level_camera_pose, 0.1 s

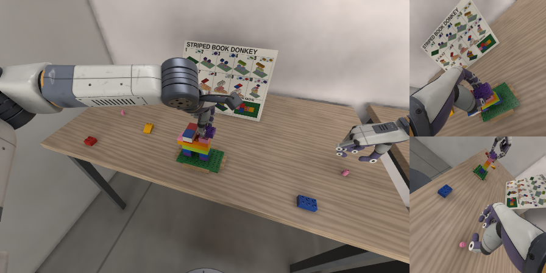R 448 406 302, 0 100 0, -95 0 31, 18, tips 17 23 106, 17 70 108, 6 43 74, -10 40 66, -22 39 59. L 2 345 372, 0 100 0, -32 0 -95, 25, tips 15 -25 124, 23 -65 126, 7 -65 125, -10 -43 56, -22 -42 51. Base. Head -2 46. Camera 1246, 0 71 70, 100 0 0
R612601326500600500405500531018t500500500i500500500m500500500r500500500l500500500 L500586343500600500468500405025t500500500i500500500m500500500r500500500l500500500 B500500500 E500500

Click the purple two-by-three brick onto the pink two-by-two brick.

Ri501500499r500500499 L500587343502600500469500405011t504468488i498518494m499514494l501501500
